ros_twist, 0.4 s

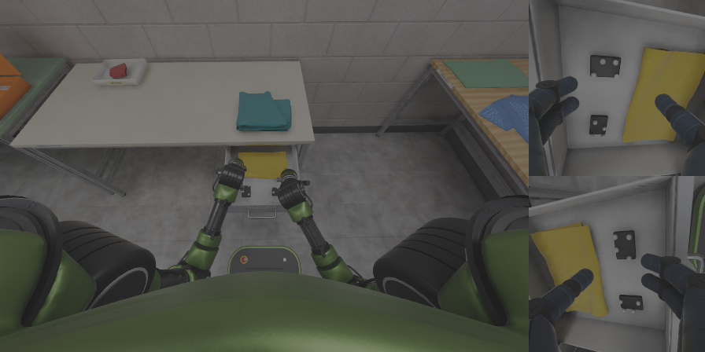R 445 -98 803, 29 -2 -96, -95 5 -29, 50, tips 0 -34 146, 12 33 147, -12 33 147. L 479 116 802, 17 1 -99, 98 5 17, 80, tips 0 50 146, 12 -48 146, -12 -47 146. Base. Head 0 62. Camera 96 0 1545, 47 0 -88, 0 -100 0

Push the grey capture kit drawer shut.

right_twist: {linear: {x: -0.102, y: -0.023, z: -0.005}, angular: {x: -0.02, y: -0.41, z: 0.01}}
right_gripper: {position: 0.035}
right_thumb: {thumb_x: 0.000, thumb_y: 0.014, thumb_z: 0.000}
right_index: {index_x: 0.000, index_y: -0.015, index_z: 0.000}
right_middle: {middle_x: 0.000, middle_y: -0.014, middle_z: 0.000}
left_twist: {linear: {x: 0.000, y: 0.000, z: 0.000}, angular: {x: 0.00, y: 0.00, z: 0.00}}
left_gripper: {position: 0.081}
left_thumb: {thumb_x: 0.000, thumb_y: 0.000, thumb_z: 0.000}
left_index: {index_x: 0.000, index_y: 0.000, index_z: 0.000}
left_middle: {middle_x: 0.000, middle_y: 0.000, middle_z: 0.000}
cmd_vel: {linear: {x: 0.000, y: 0.000}, angular: {z: 0.000}}
head: {pan: 0.00, tilt: 0.00}
